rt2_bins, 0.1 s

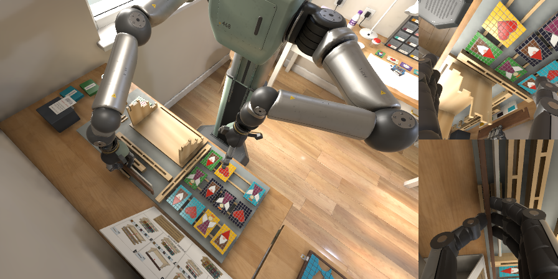R 677 -107 960, -2 0 -100, -100 3 2, 0, tips 0 -9 144, 23 9 147, 0 9 146, -23 9 147. L 395 179 1042, 9 -16 -98, 83 55 -1, 126, tips 0 76 145, 23 -74 147, 0 -74 147, -23 -74 147. Base. Camera 776 296 1742, -45 -23 -86, -60 79 11

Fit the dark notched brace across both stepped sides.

0 118 128 137 128 126 128 255 128 128 128 128 128 128 128 128 128 128 128 128 128 128 128 128 128 128 0 128 128 128 128 128 128 128 128 128 128 128 128 128 128 128
